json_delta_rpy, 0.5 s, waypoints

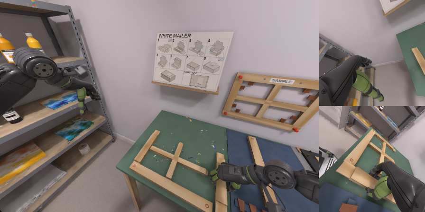R 327 -260 40, 0 0 -100, 46 89 0, 35, tips 14 21 124, 24 70 125, 6 71 125, -10 43 56, -22 41 51. L 502 330 338, 1 0 -100, -100 0 -1, 96, tips 15 12 123, 21 -106 124, 4 -106 125, -13 -107 122, -28 -104 102. Base. Camera 111 4 590, 84 4 -54, 5 -100 0

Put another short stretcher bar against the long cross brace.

{"right": {"position": {"x": -0.2, "y": -0.1, "z": -12.7}, "grip": 0.21, "thumb": {"thumb_x": 2.3, "thumb_y": 22.5, "thumb_z": -5.9}, "index": {"index_x": -0.7, "index_y": -12.0, "index_z": -2.9}, "middle": {"middle_x": -0.8, "middle_y": -10.0, "middle_z": -3.1}, "ring": {"ring_x": -0.1, "ring_y": 0.3, "ring_z": -0.2}, "little": {"little_x": 0.4, "little_y": 0.0, "little_z": 0.0}}, "left": {"position": {"x": 0.1, "y": -0.1, "z": 0.0}}}
